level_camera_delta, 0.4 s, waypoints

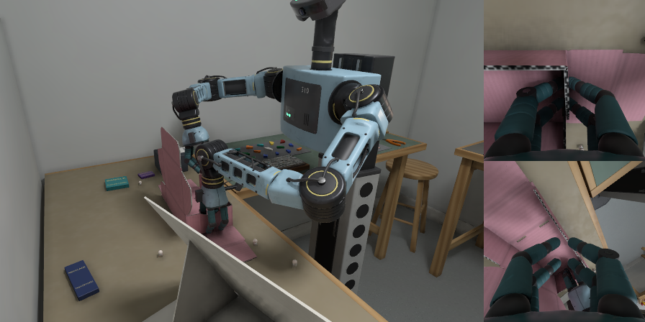R -122 399 947, 24 96 -17, 97 -25 -3, 10, tips 19 -13 131, 19 13 130, -19 13 131, -19 -13 131. L -74 504 759, 0 100 0, 45 0 -89, 0, tips 19 9 130, 19 -4 129, -19 -6 131, -19 7 131. Base. Camera 521, 0 37 93, 100 -1 0

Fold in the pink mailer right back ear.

R412514547489562463502t500499500i500501500m500501500r500499500 L500510500500500499500t500491496i501513493m501515493r500484492 B500500500
